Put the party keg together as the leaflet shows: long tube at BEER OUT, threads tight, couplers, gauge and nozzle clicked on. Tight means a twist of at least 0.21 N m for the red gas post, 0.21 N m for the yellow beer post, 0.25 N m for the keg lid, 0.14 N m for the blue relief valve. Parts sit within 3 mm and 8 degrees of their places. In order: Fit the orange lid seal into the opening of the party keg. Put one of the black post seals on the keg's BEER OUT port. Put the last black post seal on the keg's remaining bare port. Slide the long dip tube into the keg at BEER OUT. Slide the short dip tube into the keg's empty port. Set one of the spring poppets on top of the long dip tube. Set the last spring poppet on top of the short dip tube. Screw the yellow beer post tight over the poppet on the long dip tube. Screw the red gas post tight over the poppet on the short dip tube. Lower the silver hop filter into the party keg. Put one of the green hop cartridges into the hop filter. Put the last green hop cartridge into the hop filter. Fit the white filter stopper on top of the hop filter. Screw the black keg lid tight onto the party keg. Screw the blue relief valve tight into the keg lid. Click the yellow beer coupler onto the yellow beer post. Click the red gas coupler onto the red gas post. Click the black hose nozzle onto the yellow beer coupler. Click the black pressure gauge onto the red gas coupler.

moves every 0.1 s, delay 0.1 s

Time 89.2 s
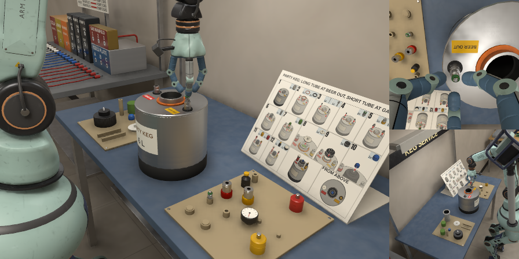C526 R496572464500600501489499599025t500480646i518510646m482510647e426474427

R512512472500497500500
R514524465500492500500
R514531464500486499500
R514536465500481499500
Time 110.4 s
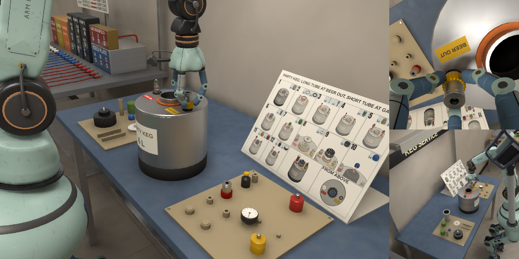C526 R495582465501600501542499591026t500479648i520507647m482511648e429475429

R498501499499555501500
R498501499500555500500
R498501499500554500500t500504498i495504499m502498498
R498501499500555501500t500505497i493506499m502498497
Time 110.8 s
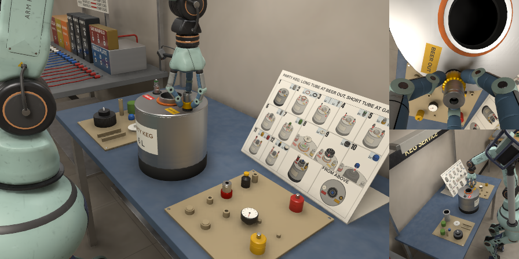C526 R495582465501600501595499531025t500479648i519507647m483510648e429475429

R498501500500555501500t500507496i490507498m502497496
R499500500500555500500t500507495i488504496m504494495
R500500499500554500500t500506496i488499495m506492495
R500500499500554500500t500505498i488493494m508490496
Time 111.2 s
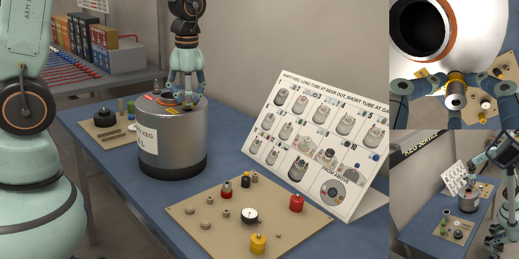C526 R495582465501600501587500450026t500481646i517515647m481512646e429475429

R500499498500555501500
R499499498500554501500
R499499499499554501500
R499499500499555500500
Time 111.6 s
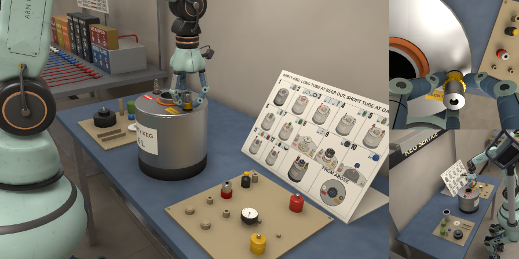C526 R495582465500600501522501402026t500480646i516513647m481509646e429475429

R499500500500555500500t500503501i500493500m504502501
R499500499500555500500t500504501i501490499m507503501
R499500499500552501500t500505501i500488499m509503501
R500500500500533500500t500508499i496490497m509500500
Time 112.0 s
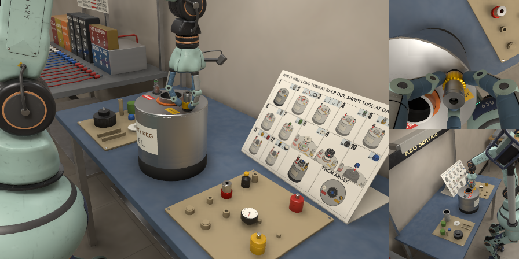C526 R495582465501600501443501418027t500478648i520510648m483511647e429475429

R501500499499512500500t500511496i491493496m506497498
Rt500512493i486498494m504493496
hold
R500501499t500501498i497502499m499497498
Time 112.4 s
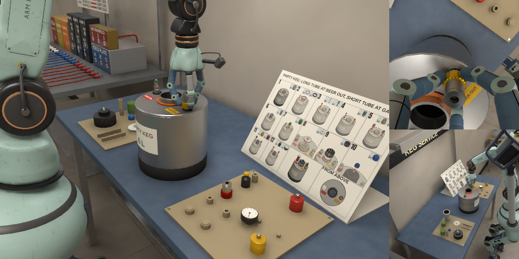C526 R495582465501600501422501438026t500479648i521506648m485513648e429475429

Rt500500501i501499500m501500500
Rt500499502i503498501m502502501
Rt500498501i504499501m500503501
Rt500496500i505501500m498503500
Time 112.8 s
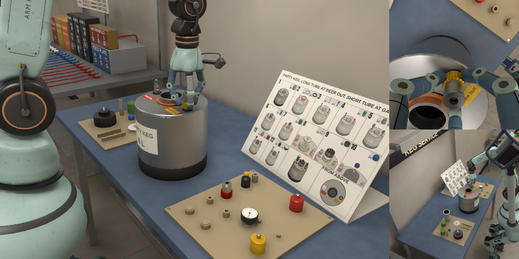C526 R495582465501600501422501438028t500478649i521507648m483513648e429475429

Rt500491498i506506499m491504499
Rt500494498i502506499m492501498
Rt500498498i500505499m495500498
Rm498498499
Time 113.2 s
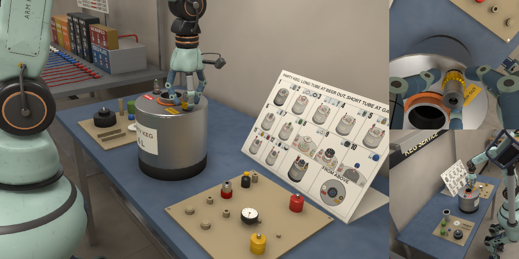C526 R495582465501600501422501437041t500470648i526511647m477516648e429475429

Ri499502500
R500500500500496500500t500501500i499501500m500499500
R500500500500477500500
R500500500500456500500
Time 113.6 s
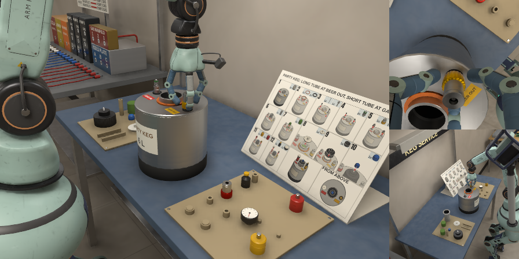C526 R495582465501600501423501436041t500471647i525514647m475514647e429475429

R500500499500446500500
R499500499501445500500
R499500500501445500500
R500500500500445499500
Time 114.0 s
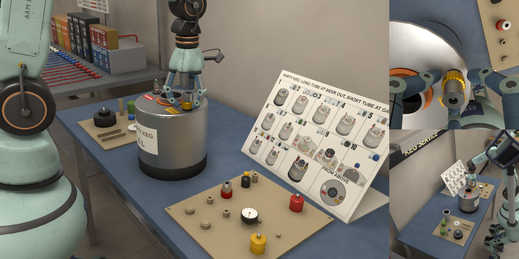C526 R495582465500600501487501401040t500472647i524514647m476514647e429475429

R500500500500444499500
R500500500500445500500
R500500500500444500500
R500500500500444500500
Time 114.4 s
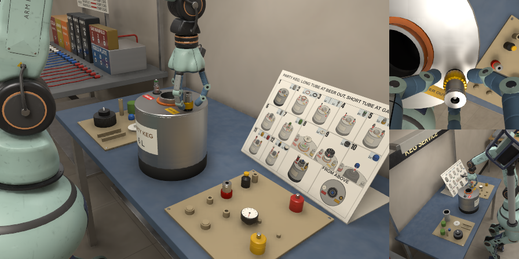C526 R495582465501600501565500424040t500472647i524514647m476514647e429475429

R500499500500444500500
R500500500500445500500
R500500500500445500500
R500500500500445500500
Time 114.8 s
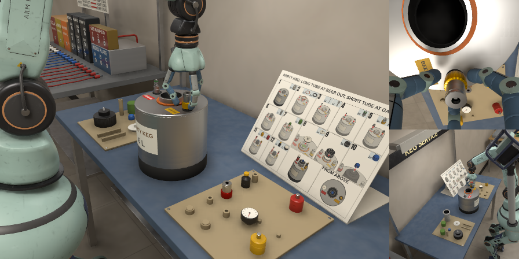C526 R495582465501600501600499499040t500472647i524514647m476514647e429475429

R500500500500445500500
R500500500500444500500
R500500500500444500500
R500500500500444500500
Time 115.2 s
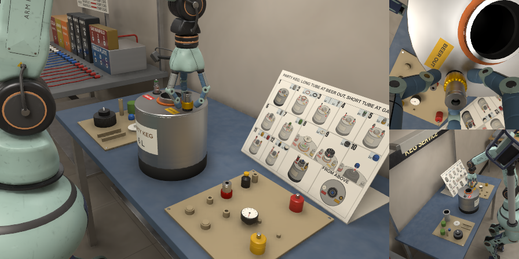C526 R495582465500600500568499573040t500472647i524514647m476514647e429475429

R500500500500445500500
R500500500501445500500
R501500500501444500500
R501499500500444499500
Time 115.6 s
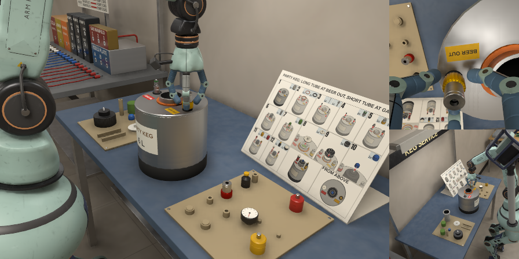C526 R495582465500600501491499600040t500472647i524514647m476514647e429475429

R500499500500445499500
R499500500500448499500
R500500500500468500500
R500500500500489500500
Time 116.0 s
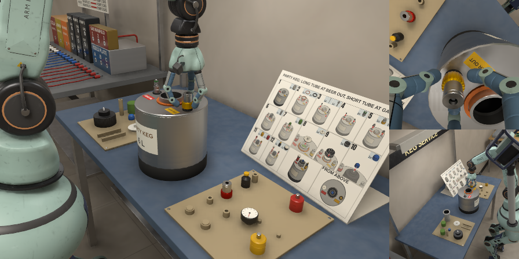C526 R495582465501600501420500561040t500472647i524514647m476514647e429475429

hold
hold
Rt500505500i495497500m504497500
hold
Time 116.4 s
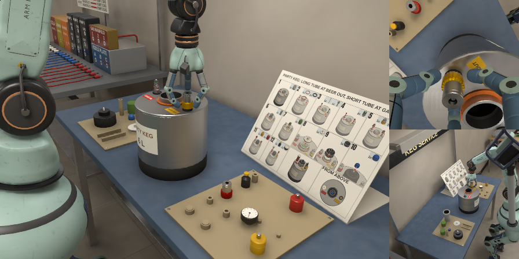C526 R495582465501600501415500553040t500472647i524514647m476514647e429475429

R501500501t500505500m504497500
Rt500505500i495497500m505498500
Rt500505500i495497500m505498500
Rt500500499i495497500m502499500
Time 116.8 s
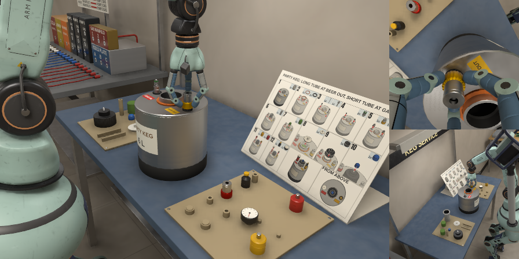C526 R495582465501600501415500553029t500478647i519511647m480511647e429475429

Rt500505498i494497497m506496497
Rt500510495i488493493m512493493
R500500500500504500500t500515494i484491490m517490491
R500500500500523500500
R500500500500544500500
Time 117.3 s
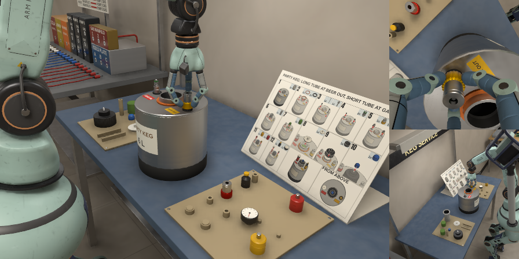C526 R495582465501600501419500559025t500479646i517510646m482511646e429475429

R500500500500553501500m515490492
R500500500500554501500
R500500500500556500500
R499500500500556500500
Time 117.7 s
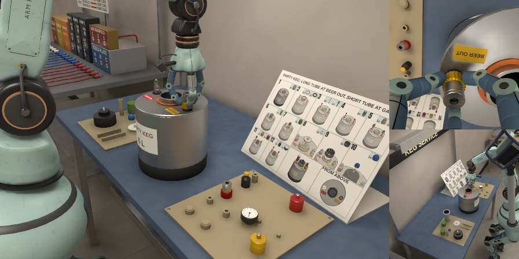C526 R495582465501600501484499599025t500480646i518510646m482511646e429475429

R499500500500555501500
R500500500500555501500
R500500500500555501500
R499499500500555500500
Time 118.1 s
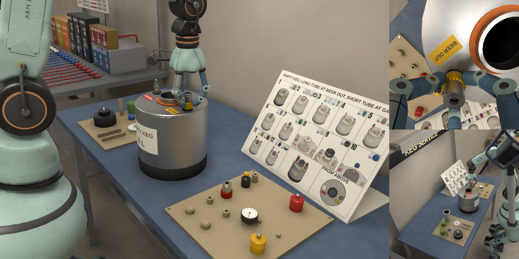C526 R495582465500600501564499577025t500480646i518510646m482511646e429475429

R500500499500554500500
R500500500500556500500
R499499500500555501500t500512495i483492491m514488492
R499500500500555501500
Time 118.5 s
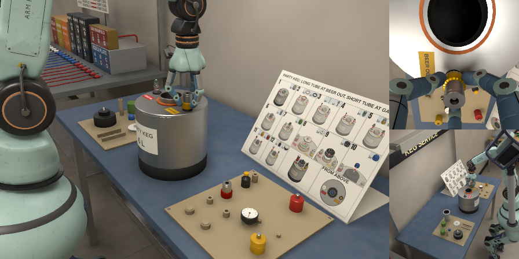C526 R495582465501600501600499505025t500480646i518510646m483511646e429475429

R500500500500555500500
R500499500500555500500
R499500500500556500500
R499500500500554500500
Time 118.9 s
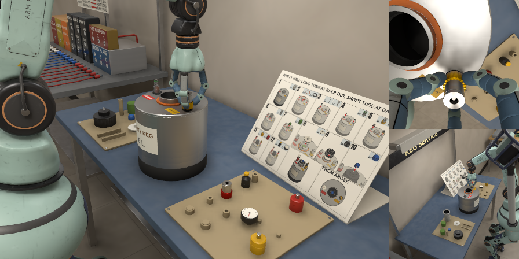C526 R495582465500600501570500429025t500480646i518510646m483511646e429475429

R499499500500554500500
R499500499500556500500
R499500500500556501500
R499500500500554501500
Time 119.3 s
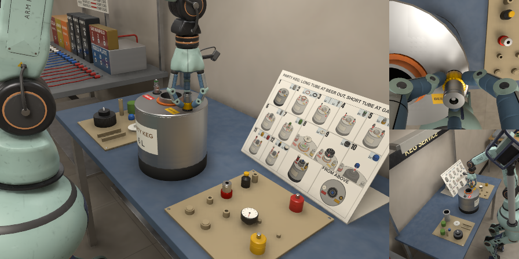C526 R495582465501600501495501400025t500480646i518510646m483511646e429475429

R500500500499555500500
R499499500499551500500i482493491m513488492
R499500500500533500500
hold
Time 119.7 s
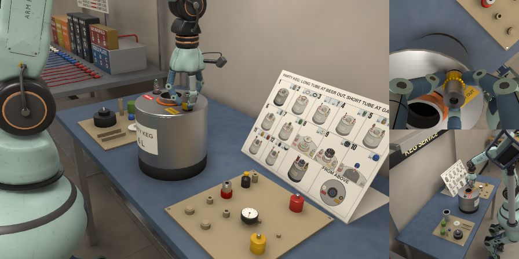C526 R495582465501600501427501431025t500479646i518510646m483510646e429475429

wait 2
Rt500506497i491496496m507494496
Rt500499500i499500500m501500500
Rt500498500i502501500m498501500
Rt500496500i503502500m496502500
R500500500t500495500i505503500m494503500
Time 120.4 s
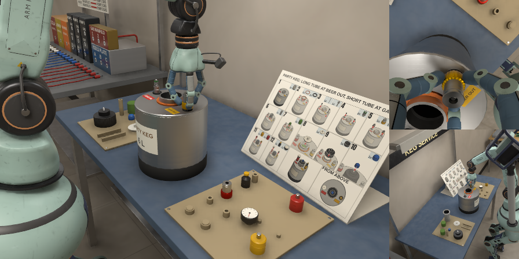C526 R495582465501600501425501434029t500477647i520511647m481511646e429475429

Rt500495500i505503500
Rt500497500i503502500m497502500
Rt500499500
R500500500500488500500
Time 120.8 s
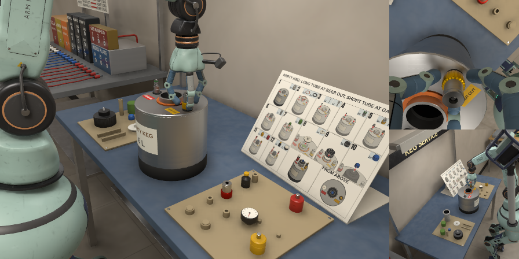C526 R495582465501600501425501434040t500472647i524513646m476514646e429475429

R500500500500466500500
R500500500500451500500
R500500500500446500500
R500500500500445500500
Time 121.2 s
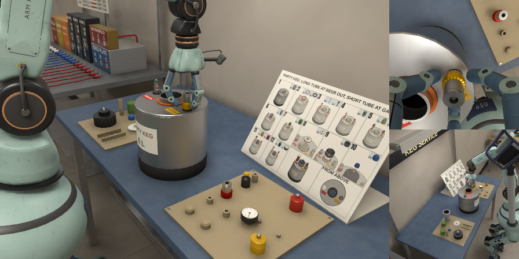C526 R495582465500600500469501405040t500472647i524513646m476514646e429475429

R500500500501444500500
R500500500501445500500
R501500500500446499500
R501500500500445499500
